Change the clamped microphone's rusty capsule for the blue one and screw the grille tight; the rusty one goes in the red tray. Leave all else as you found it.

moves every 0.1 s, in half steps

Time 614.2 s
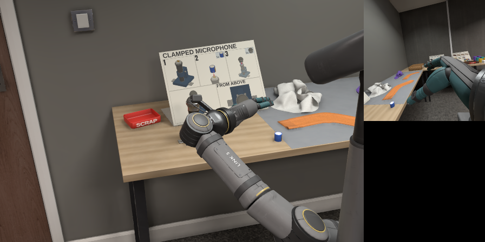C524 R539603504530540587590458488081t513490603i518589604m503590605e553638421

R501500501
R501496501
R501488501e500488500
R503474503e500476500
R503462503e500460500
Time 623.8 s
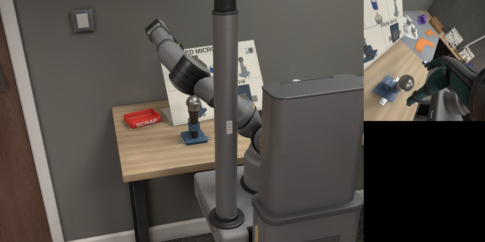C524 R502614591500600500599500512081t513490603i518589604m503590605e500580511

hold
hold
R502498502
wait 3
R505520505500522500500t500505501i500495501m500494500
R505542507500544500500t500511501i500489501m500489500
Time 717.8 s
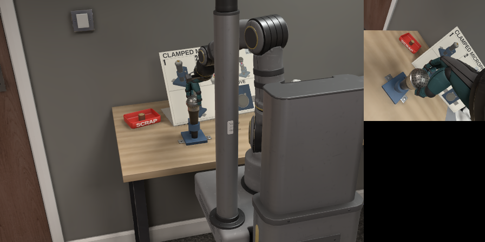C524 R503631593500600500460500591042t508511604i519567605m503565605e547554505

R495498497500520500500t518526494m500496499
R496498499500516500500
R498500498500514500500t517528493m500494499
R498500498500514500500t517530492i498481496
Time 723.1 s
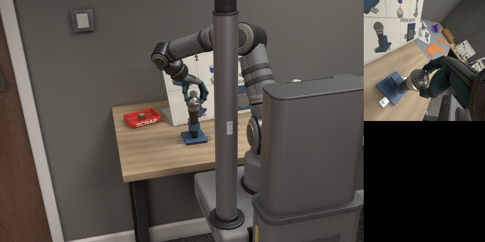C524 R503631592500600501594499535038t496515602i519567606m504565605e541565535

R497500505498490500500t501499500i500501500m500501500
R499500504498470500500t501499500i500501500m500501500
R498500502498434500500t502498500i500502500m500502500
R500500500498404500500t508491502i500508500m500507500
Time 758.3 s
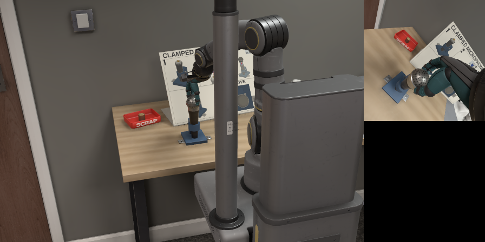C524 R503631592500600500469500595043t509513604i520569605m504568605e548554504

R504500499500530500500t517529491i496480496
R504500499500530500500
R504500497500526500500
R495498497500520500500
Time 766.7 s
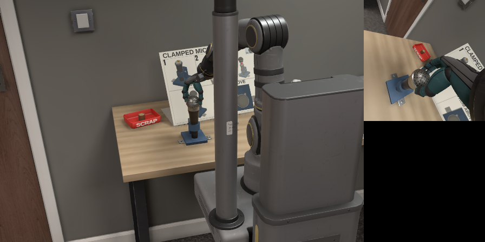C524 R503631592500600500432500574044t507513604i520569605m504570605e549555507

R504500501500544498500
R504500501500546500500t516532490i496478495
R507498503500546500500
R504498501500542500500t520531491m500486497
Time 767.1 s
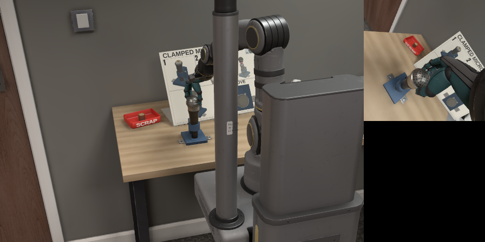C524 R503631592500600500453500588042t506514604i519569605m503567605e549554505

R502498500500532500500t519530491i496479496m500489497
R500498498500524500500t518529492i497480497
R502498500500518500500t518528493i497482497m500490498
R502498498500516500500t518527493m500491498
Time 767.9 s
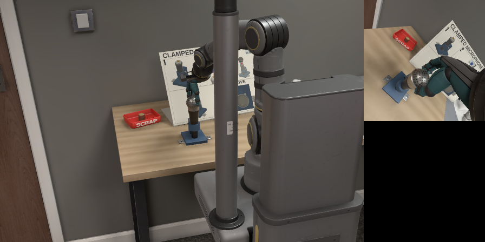C524 R503631592500600500473500596043t508513604i519569605m503568605e548554504

R502500500500530500500t519530491
R502498498500524500500t519531490i496478496
R493498497500518500500t517531490m500493499
R492498499500516500500t517530490i499479496
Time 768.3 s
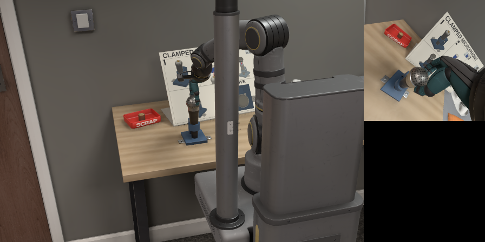C524 R504631592500600500485500599040t510514604i517569605m502564605e548554504

R492498499500516500500t517529491i499479496
R492498499500516500500t517528491i499480496
R492498499500522500500t516527492i499480497m501495499
R492498499500530502500t516526493i499481497
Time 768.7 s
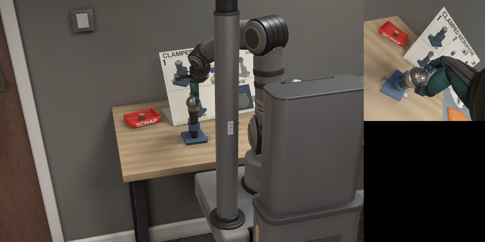C524 R505631592501600500494500600039t508514604i517569605m502564605e547554505

R492498499500536502500t517525493i498482497
R490498500500538500500t517524494m500496499
R488498500500538500500t506521496i501485498m501496499
R486498500500538500500t506518496i503488498
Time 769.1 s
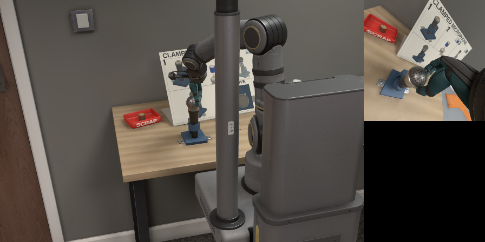C524 R505631592500600500516500599035t504517603i516567605m503561604e547555507

R486498500500538500500t508515498i502489499m501499500
R488498502500538500500t511512499i501491499
R488498502500536500500t514510499
R490498502500536500500t516508499i499493499m500499499
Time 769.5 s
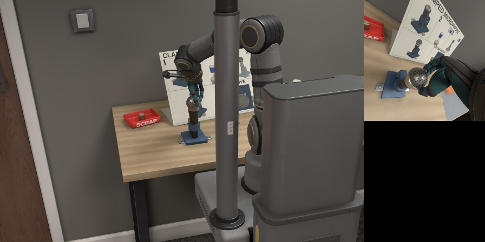C524 R505631592501600500538500593034t500518603i518566605m504562605e546555512

R488498502500536502500t518507500
R488498502500536500500t519506501i498495500
R486496502500536500500t513512499i500489499m500496500
R484496502500536500500
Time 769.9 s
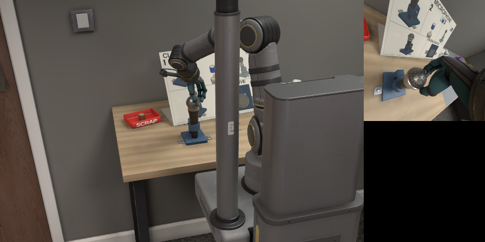C524 R505631591501600500556500583028t498521602i517564605m504560604e544556516

R484498504500536502500t514509500m500496501
R486496504500536502500t515505501i500493499m500498500
R486498504500536500500t516502502i499495499m500499500
R486498504500536500500t516500502m500501500
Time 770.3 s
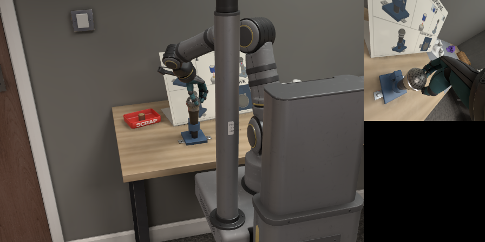C524 R505631591500600500572500569025t495524601i518563605m504558605e543558521

R485498506500536500500t517498503i500497500
R487498506500536500500t518497503i500498500e488518540
R491500505500538500500t515500502i500497500
R493502505500538500500t516501503
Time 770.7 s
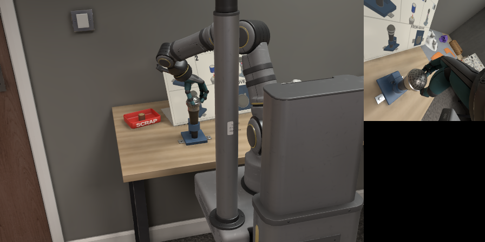C524 R504630591500600500586500552032t496518602i518565606m503561605e541561527

R493502505500536502500t516501503m500499500
R493502507500534500500t517500503
R493504507500524500500
R493504507500514500500
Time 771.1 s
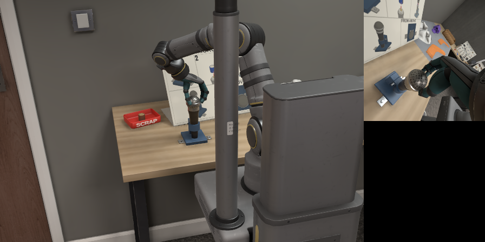C524 R504630591500600500593500536037t499515603i518566606m503563606e538563531

Rt514503501
Rt512507500i500495499m500497499
Rt511509500i500494499m500496499
R501500504500500500500t511514500i500492499m500495499
R501500504t511515499i500490499
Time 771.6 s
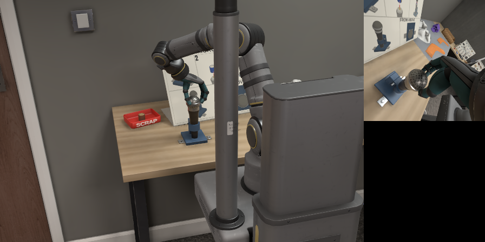C524 R504630591500600500594500535037t499515603i518566605m503562606e538563531

Rt510515499m501495499
hold
Rt508512499i499492499
R497502507t503505500i500497500m500498500
R495504509t500499500i500501500m499500500
R495504507500496500500i500501500m500501500
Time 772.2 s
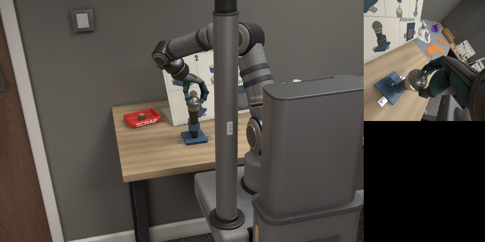C524 R504630591500600500594500535038t498514602i519567606m503562606e538563531

R497504507500486500500t502498501i500502500m500502500
R498502502500456500500t503498501i500502500m500502500
R500502502498422500500t504496501i500504500m500504500
R500500500498396500500t509491501i500509500m500511499
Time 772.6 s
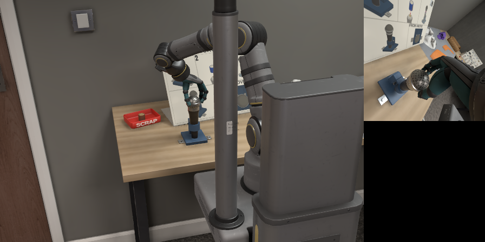C524 R503631592500600500583500555045t499511603i519569606m503566606e540561527

R502500500500386500500t511489501m501512499
R502498500500384500500t511493500i499504499m501507499
R502498500500384500500t507498501
R502498500500390502500
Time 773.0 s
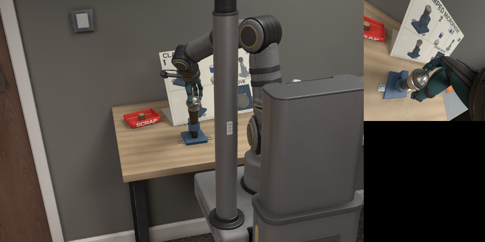C524 R503631592501600499529501596062t511502604i518576605m504577605e546555511

R502498500500398502500
R502498502500406502500
R503498504500414502500
R503498506500418502500
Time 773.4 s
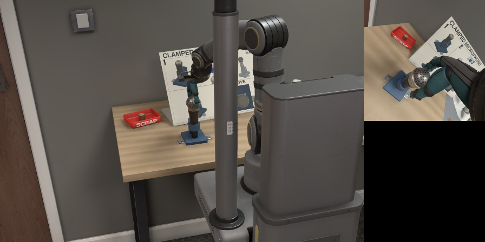C524 R503631591501600499470501595062t512502605i518576605m504577605e548554504

R503498504500416502500
R501498504500408502500
R499498504502408502500
R498498502502432502500
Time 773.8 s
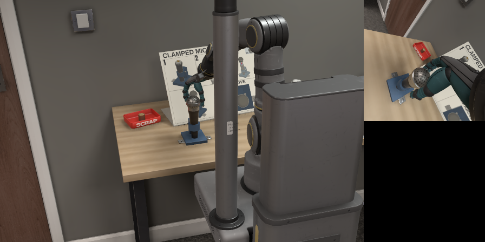C524 R504631592501600500426501568062t512502605i518576605m504577605e549555508

R498498502
R500498500500488502500
hold
hold
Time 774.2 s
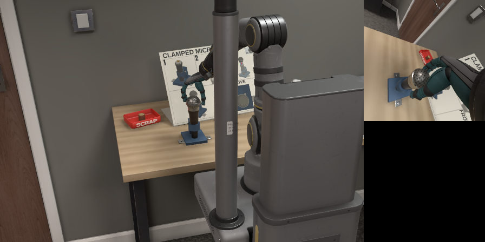C524 R503631592500600500417500555062t512502605i518576605m504577605e549555510

hold
Ri500496500m500497500
R498500502t500506499i500490500m500491500
Rt500510499i500486500m500488500
R500500500498502500500t500510499i500499500m500489500
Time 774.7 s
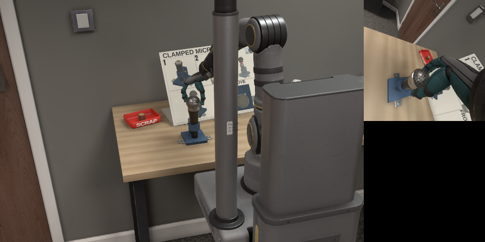C524 R503631592500600500417500556050t512508604i518570605m504569605e549555511

R502500500498510500500t501500500i500499500m499500500
R504500499500520500500t501508500i500493500m500498499
R502500500500528498500t502520497i500483498m500493498
R502500500500530500500t503532492i499476495m500488497
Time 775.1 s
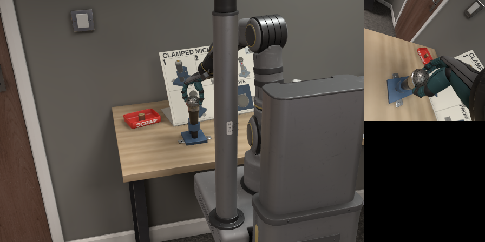C524 R503631592500600500422500563046t511511604i519569605m504569605e549555509

R502500500500522500500
Rt507533491i498475494m500485497
hold
Rt510533491
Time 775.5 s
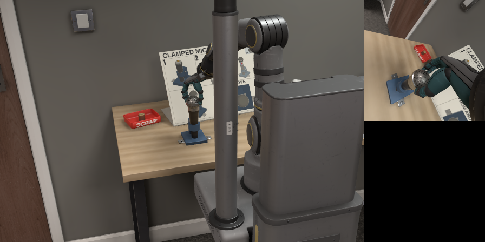C524 R502631592500600500428500570044t508512604i519568605m503568605e549555508

hold
R504500501500506500500
R506500501500520500500t511533490
R506500501500536500500
R506500501500544500500
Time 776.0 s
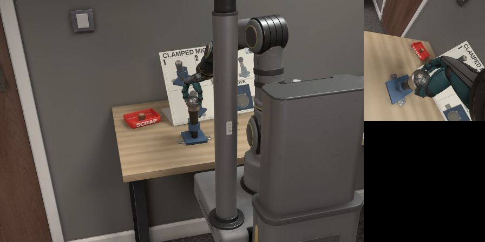C524 R502631591500600500437500577044t508512604i520568605m504569605e549554506

R507500503500548500500t514533490
R509500505500546500500
R511500504500542500500
R511500504500534500500t515532491i495478495
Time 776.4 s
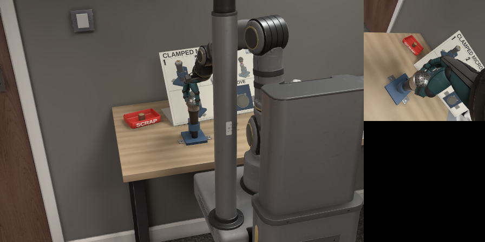C524 R501631591500600500456500590043t506512604i522566605m505570606e548554504

R504500501500498500500
Rt518531491i495479495m499483496
hold
hold
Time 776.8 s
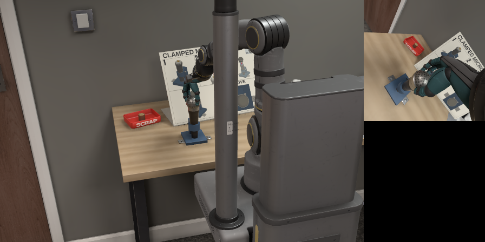C524 R502631591500600500451500587044t509512604i521566605m503569606e548554504

R504500501
Rt512529493i496479495m501486496
Rt508513499i498491499m500494499
Rt500499500i500501500m500500501
Rm500501500
Rt500499500i500502500m500502500
R504482501t500498500i499502500m500502500
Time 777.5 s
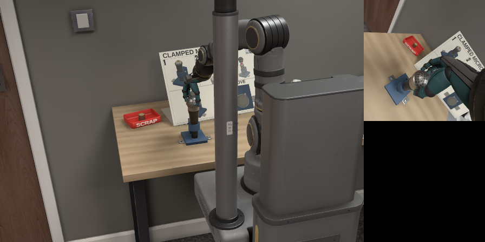C524 R502631591500600500453500588048t508509604i522569605m503572606e548554504

R502458502t501497500i499503500m500503500
R507426495507502503500t502491500i498509500m500508500
R512404484513502508500t503488500i498513500m501513499
R520392473524502514500t503485499i498515499m501514499
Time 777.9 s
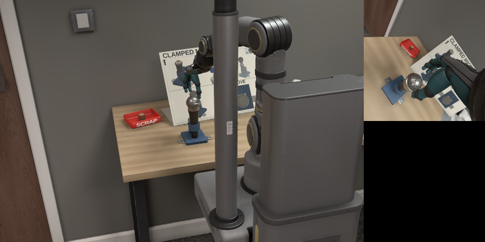C524 R503620590498600503454496588065t510501604i520578606m503580606e549554498

R525392464531502518500t502488499i498510499
R528404461533502519500i499506499
R525420464531502518500
R519446477520500511500t501499500
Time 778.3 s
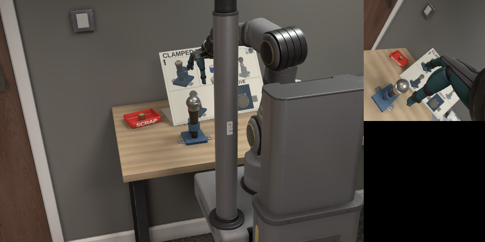C524 R507603584487597523456474586081t512490603i518589604m504589605e554558480

R508472489511500506500
R504492499502500502500
hold
hold
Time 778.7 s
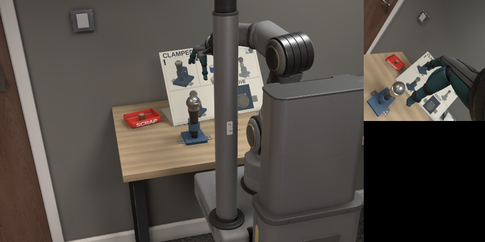C524 R508599583485595527457469585081t513489603i518589604m504589605e556559476

hold
R500500502
hold
R501500504
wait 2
R500500502
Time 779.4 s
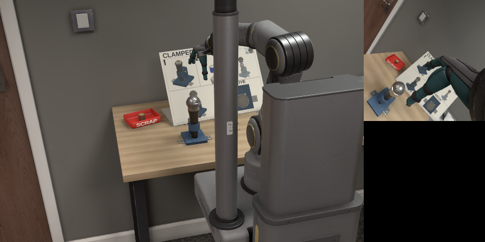C524 R508599583485595527457469585081t513489603i518589604m504589605e556559477

hold
hold
hold
hold
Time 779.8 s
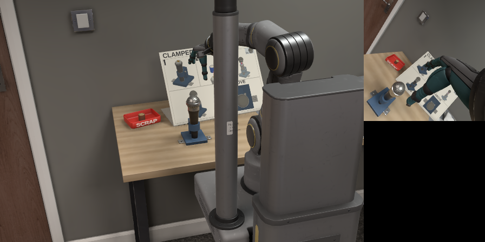C524 R508599583485595527457469585081t513489603i518589604m504589605e556559477

hold
hold
hold
hold
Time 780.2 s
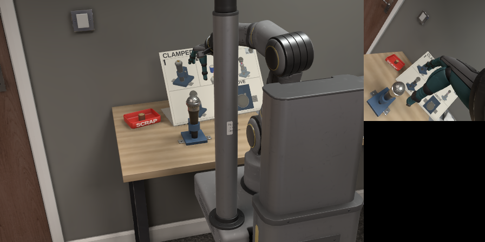C524 R508599583485595527457469585081t513489603i518589604m504589605e556559477

done
